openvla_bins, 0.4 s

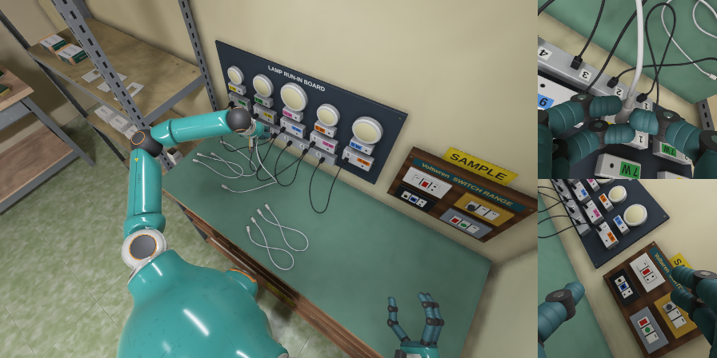R 352 310 684, 1 -87 49, 46 -43 -78, 79, tips 0 -48 146, 12 47 147, -12 48 147. L -40 -166 1024, 20 3 98, -98 3 20, 0, tips 0 10 131, 12 -12 132, -12 0 128. Base. Camera 1024, -7 -55 -83

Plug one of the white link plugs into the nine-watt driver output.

128 128 128 128 128 128 161 128 128 128 128 128 128 128 128 128 183 160 163 114 146 151 0 128 128 128 128 128 128 128 128 128 128 128 128
